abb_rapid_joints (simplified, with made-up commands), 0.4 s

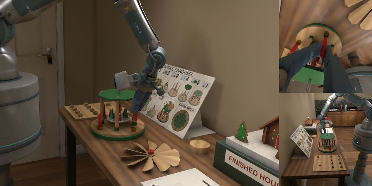R joints 33 53 94 19 51 -150, 501 -229 113, -10 36 -93, -97 -23 1, 13. Torso joints 375. Base. Camera -234 -1080 481, 64 72 -25, 75 -66 5
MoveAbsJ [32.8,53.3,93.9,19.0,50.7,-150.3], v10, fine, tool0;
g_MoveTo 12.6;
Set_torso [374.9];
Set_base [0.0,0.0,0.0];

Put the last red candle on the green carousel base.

MoveAbsJ [32.9,54.1,94.3,19.9,49.8,-151.4], v30, fine, tool0;
g_MoveTo 8.7;
Set_base [0.1,0.0,0.0];
